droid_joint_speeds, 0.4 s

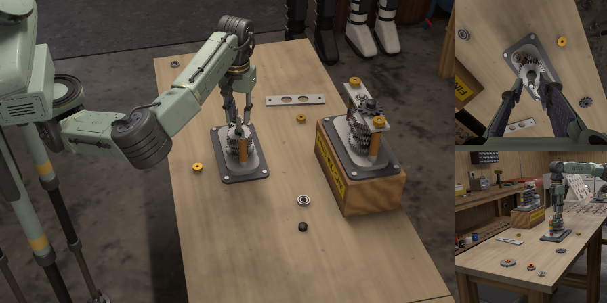R joints 60 112 -75 108 115 -96 -5, 665 -9 157, 1 0 -100, -84 54 0, 31. Torso joints 606. Base. Camera 459 -1108 1054, 11 73 -68, 98 -19 -4

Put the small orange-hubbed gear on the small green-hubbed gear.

[-0.26, 0.08, 0.16, -0.13, 0.11, -0.17, 0.23, 0.65, -0.001, 0.000, 0.000, 0.000]
